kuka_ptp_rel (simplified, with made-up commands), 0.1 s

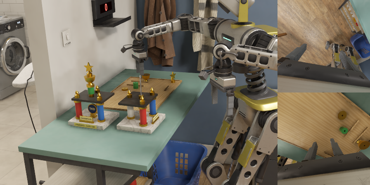R joints 77 83 -83 92 -92 84 3, 387 -494 134, -1 0 -100, 10 -100 0, 44. L joints 120 88 -109 128 97 -98 40, 308 350 229, 0 0 -100, 0 -100 0, 110. Torso joints 414. Base. Camera 937 1616 793, -23 -91 -34, -96 26 -5

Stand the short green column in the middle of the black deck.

R: PTP_REL {A1 -0.79, A2 -0.30, A3 0.09, A4 -4.91, A5 0.61, A6 -0.40, A7 -6.16}
